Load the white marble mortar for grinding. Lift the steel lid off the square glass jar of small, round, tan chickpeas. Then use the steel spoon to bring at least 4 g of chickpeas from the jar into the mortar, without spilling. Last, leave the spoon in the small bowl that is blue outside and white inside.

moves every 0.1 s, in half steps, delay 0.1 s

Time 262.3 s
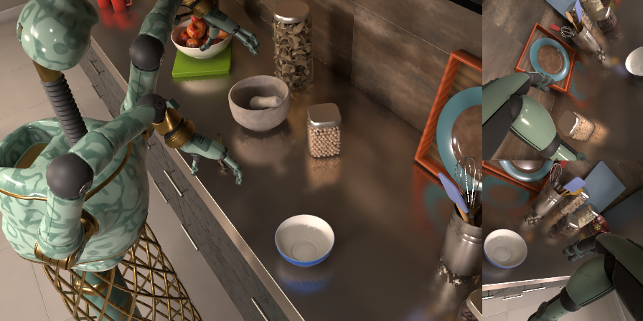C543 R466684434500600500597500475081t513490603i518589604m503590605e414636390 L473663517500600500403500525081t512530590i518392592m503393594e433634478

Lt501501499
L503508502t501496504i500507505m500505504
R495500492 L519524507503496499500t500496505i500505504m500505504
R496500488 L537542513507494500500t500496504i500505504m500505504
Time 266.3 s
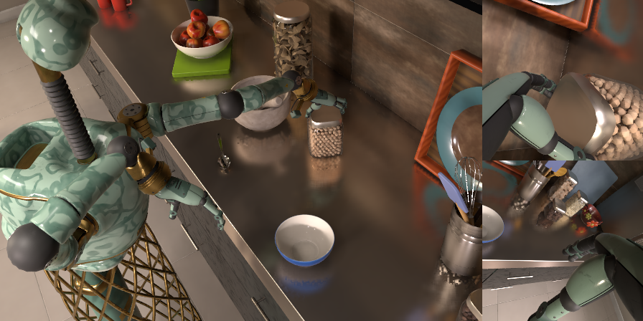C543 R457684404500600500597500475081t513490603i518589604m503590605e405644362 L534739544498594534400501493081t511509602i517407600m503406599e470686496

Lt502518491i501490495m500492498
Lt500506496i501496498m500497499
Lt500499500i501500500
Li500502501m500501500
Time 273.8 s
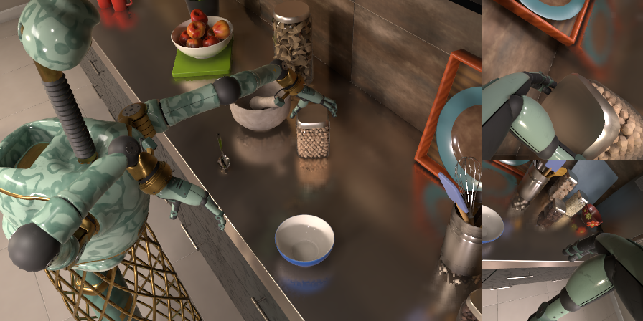C543 R458684405500600500597500475081t513490603i518589604m503590605e405644362 L526740544500600509400500503081t513523596i518399596m503398598e467682504

Lt500489506i500509506m500512507
Lt500488507i500510507m500512507
Lt500493504i500512507m500513505
Lt501503497i500503501m500508501
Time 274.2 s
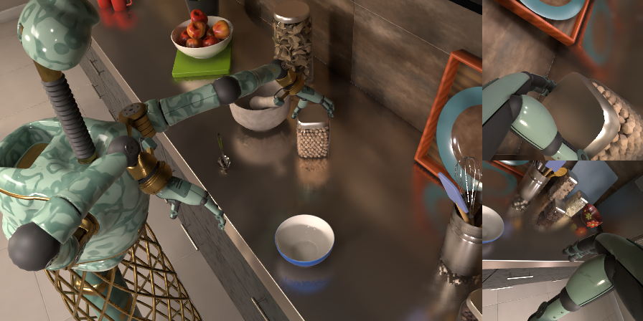C543 R458684405500600500597500475081t513490603i518589604m503590605e405644362 L525740544500600509400500503081t512517600i518404601m503408604e467682504

Lt501497500i499507502m500499499
Lt501495501i499504501m500497499
Lt500491504i500504502m500499501
Lt500493502i500504502m500502501
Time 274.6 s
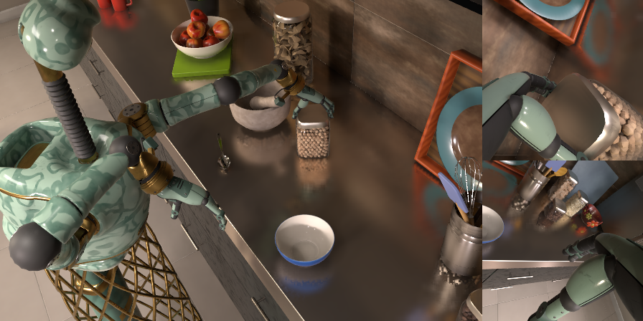C543 R458684405500600500597500475081t513490603i518589604m503590605e405644362 L526740544500600509400500503081t513517600i518408602m503409604e467682504

Li500507503
hold
Lt500496501i500510503m500503500
hold
Lt500494502i500510503
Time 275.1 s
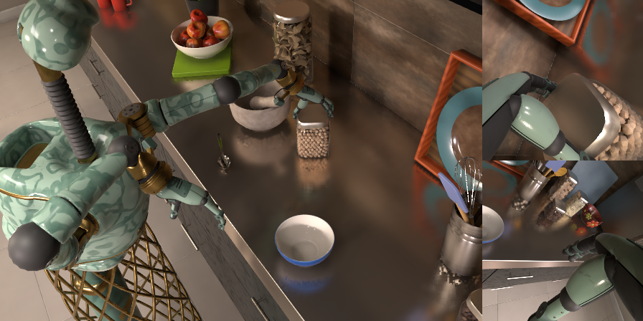C543 R458684405500600500597500475081t513490603i518589604m503590605e405644362 L526740544500600509400500503081t512514601i518408602m503411605e467682504

Lt500492503i500509503m500503501
hold
Lt500490503i500510503m500504501
Lt500488503i500511504m500505501
Lt500488503i500512504m500506501
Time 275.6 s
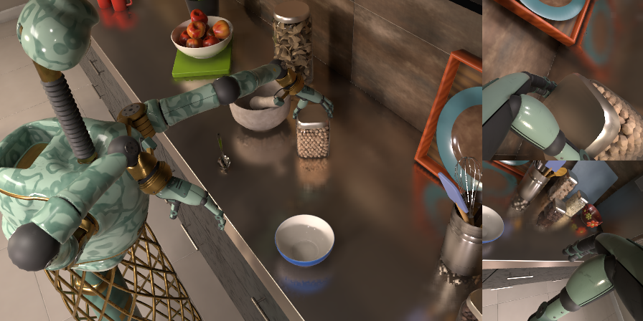C543 R458684405500600500597500475081t513490603i518589604m503590605e405644362 L525740544500600509400500503081t512514601i518408602m503411605e467682504

Lt500487503i500514504m500507501
hold
Lt500486503i500516505m500508501
Lt500484503i500516504
hold
Lt501482503i499518504m500509500
hold
Lt501480503i500518504m500510501
L498500496
L498492496t500478503i500519504m500511501
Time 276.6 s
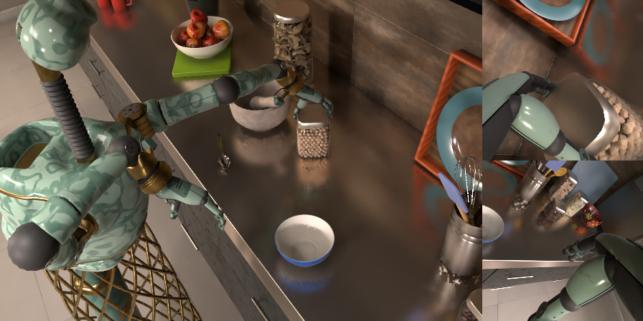C543 R458684405500600500597500475081t513490603i518589604m503590605e405644362 L525740544500600509400500503081t512512602i518409602m503411605e467682505

L498482496
L498470496t500477503i499520505m500513501
L496460495t500475503
L495462497t500474503i499522505
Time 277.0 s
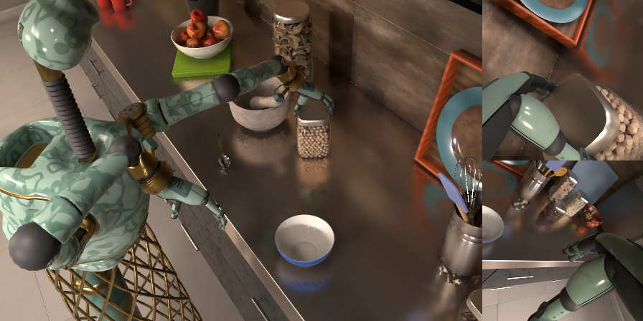C543 R458684405500600500597500475081t513490603i518589604m503590605e405644362 L526736544500600509400499503081t512511602i519409603m503411605e467680504

L495474497
L494484499t500473503i499525505m501515501
hold
Lt500471502i498527505m501517501
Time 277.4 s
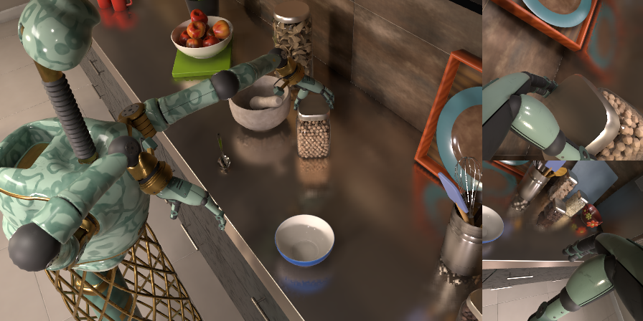C543 R458684405500600500597500475081t513490603i518589604m503590605e405644362 L526731544500600509400500503081t513511603i519408603m503410605e467677503

hold
L495500492t500469502i498528505m501519501
L496500472
L497502447t500467501i498530504m501521500
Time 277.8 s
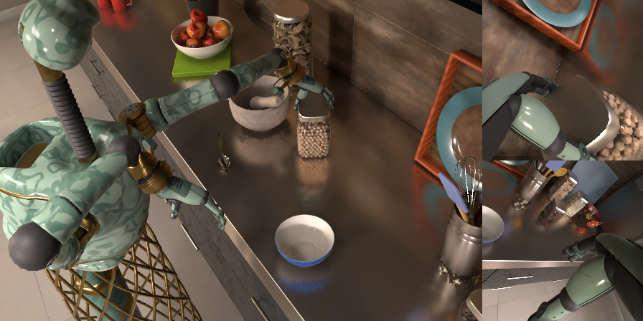C543 R458684405500600500597500475081t513490603i518589604m503590605e405644362 L526731543500600509400499503081t513511603i519407602m503409605e467677503

L498504419
L498506398t500465501i498532504
L497510393498500499500t500464501m502523501
L498520398
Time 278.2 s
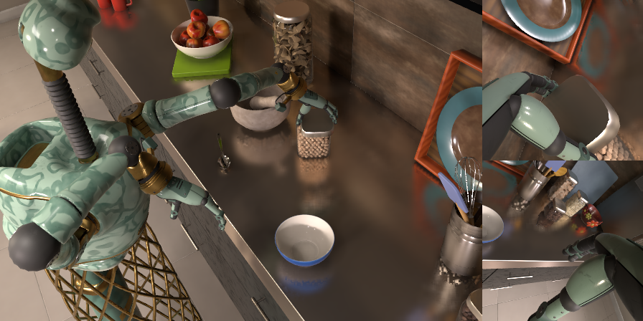C543 R458684404500600500597500475081t513490603i518589604m503590605e405644362 L526733525500600509400500503081t513510603i519408602m503409605e468672488

L498546419t499462500i498534504
L496574441
L497594466t500460500i497535504m501525500
L497600482500500500500
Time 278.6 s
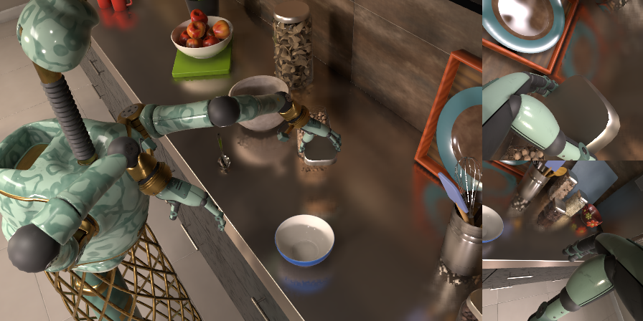C543 R458684404500600500597500475081t513490603i518589604m503590605e405644362 L527745509500600509400500503081t513510603i519408602m503408605e468675475

L497596489
L495588492
L494568494
L495546497
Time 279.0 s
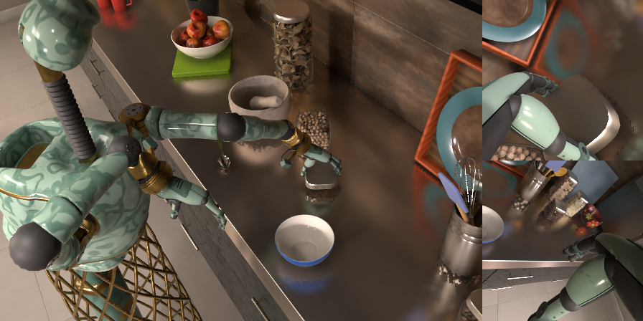C543 R458684405500600500597500475081t513490603i518589604m503590605e405644362 L527766507500600509400500503081t513510603i518408602m503409605e470688477

L495526497
L495514497
Lt499460500i500536504
L497506498
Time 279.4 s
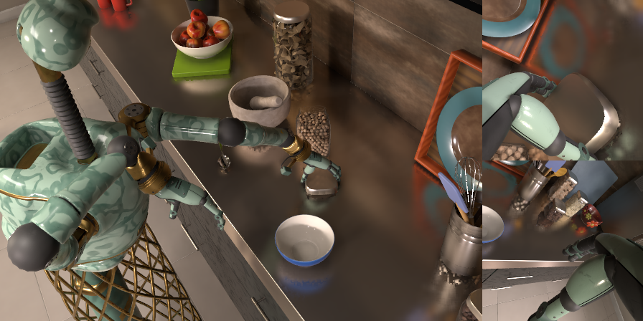C543 R457684405500600500597500475081t513490603i518589604m503590605e405644362 L527770506500600508400500503081t513510603i517408602m503409605e470694479

hold
L496506500
hold
hold
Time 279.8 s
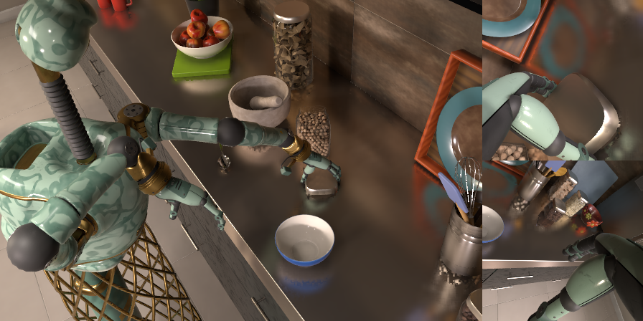C543 R458684404500600500597500475081t513490603i518589604m503590605e405644362 L527770506500600508400500502081t512510603i518408602m504409605e470694479

Lt499470502i499528505m501520501
L496504500t499490502i500509503m500507501
L496502500t500501500i500499500m500499500
L498498499t500502499i500499499m500498498
L497488501t500502500i500499499m500497498
L495474501t500502499i500497498m500496497
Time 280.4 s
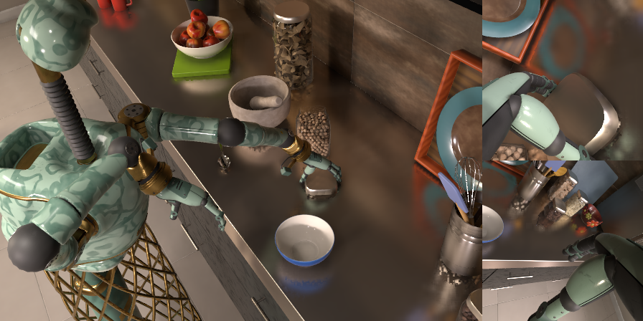C543 R458684404500600500597500475081t513490603i518589604m503590605e405644362 L527771506500600508400500503081t512514602i517405601m503407605e470694479

L493460500t501509495i500491494m500493495
L492456498t501506496i500494496m500496497
L493470496i500499499
Li500504503
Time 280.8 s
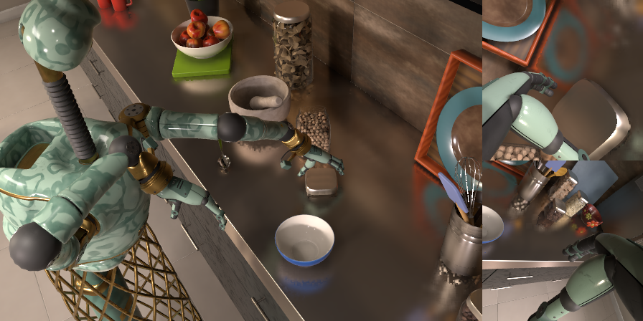C543 R458684405500600500597500475081t513490603i518589604m503590605e405644362 L527764506500600508400500503081t513520599i518398596m503401600e470688477

Lt500499500
Lm500501500
hold
L496500500
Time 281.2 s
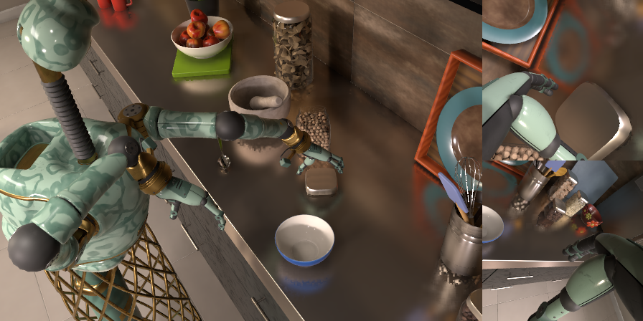C543 R458684404500600500597500475081t513490603i518589604m503590605e405644362 L527762506500600509400500503081t513520598i517402599m503401600e470687477

L484500507t500494504i500509505m500509505
L464498520498498499500t500490506i500513506m500512505
L442498535498496499500i500514505m500512504
L423500547497494501500t500491503i500512502m500511501e501500503
